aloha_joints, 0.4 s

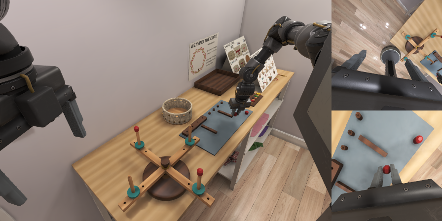R joints 57 87 -117 106 -30 -30 -10, 236 -621 868, 9 -24 -97, -94 -34 0, 21. L joints 134 14 -131 74 -78 48 139, 587 236 1352, 0 0 -100, 0 -100 0, 110. Torso joints 893. Camera 367 357 1552, 25 -78 -58, -96 -28 -5
[2.338, 0.252, -2.284, 1.291, -1.360, 0.833, 2.425, 1.00, 1.002, 1.522, -2.035, 1.856, -0.516, -0.529, -0.177, 0.19, 0.893]

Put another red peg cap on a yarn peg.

[2.336, 0.251, -2.285, 1.288, -1.360, 0.834, 2.422, 1.00, 1.066, 1.411, -1.939, 2.081, -0.773, -0.716, -0.107, 0.00, 0.893]
